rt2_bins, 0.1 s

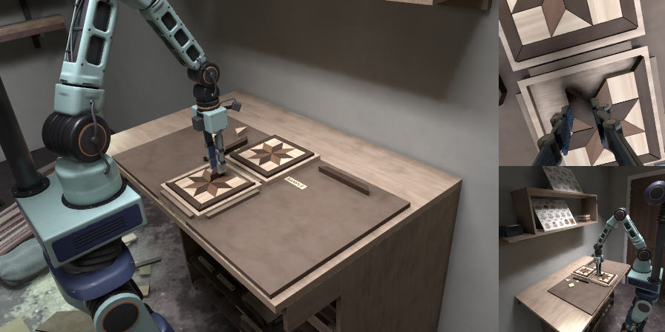R 403 58 77, -1 -1 -100, -2 -100 1, 30. Base. Camera -188 -957 736, 49 71 -50, 78 -61 -10

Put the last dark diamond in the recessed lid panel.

0 128 127 127 128 128 128 214 128 128 128
